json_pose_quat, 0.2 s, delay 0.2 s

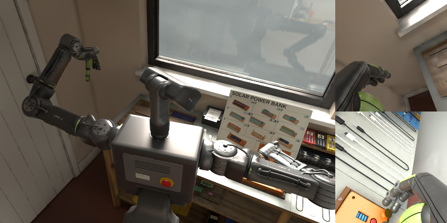R 222 -530 50, 0 -3 -100, -25 -97 3, 21, tips 14 29 124, 26 66 125, 6 64 125, -10 42 58, -22 40 53. L 401 446 394, 0 0 -100, -100 0 0, 96, tips 15 12 123, 21 -106 124, 4 -106 125, -13 -107 122, -28 -104 102. Base. Camera -556 -154 1006, 77 17 -62, 24 -97 3
{"right": {"position": [0.222, -0.530, 0.050], "rotation": [0.014, 0.992, -0.124, 0.001], "gripper": 0.021, "thumb": [0.014, 0.029, 0.124], "index": [0.026, 0.066, 0.125], "middle": [0.006, 0.064, 0.125], "ring": [-0.010, 0.042, 0.058], "little": [-0.022, 0.040, 0.053]}, "left": {"position": [0.401, 0.446, 0.394], "rotation": [0.001, 0.707, -0.707, 0.000], "gripper": 0.096, "thumb": [0.015, 0.012, 0.123], "index": [0.021, -0.106, 0.124], "middle": [0.004, -0.106, 0.125], "ring": [-0.013, -0.107, 0.122], "little": [-0.028, -0.104, 0.102]}, "base": [0.000, 0.000, 0.000]}

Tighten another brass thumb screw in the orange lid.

{"right": {"position": [0.219, -0.531, 0.050], "rotation": [0.013, 0.946, 0.324, 0.009], "thumb": [0.015, 0.028, 0.124], "index": [0.024, 0.065, 0.126], "middle": [0.006, 0.065, 0.125], "ring": [-0.010, 0.041, 0.064], "little": [-0.021, 0.040, 0.058]}, "left": {"position": [0.400, 0.445, 0.395], "rotation": [0.000, 0.707, -0.707, 0.000]}}
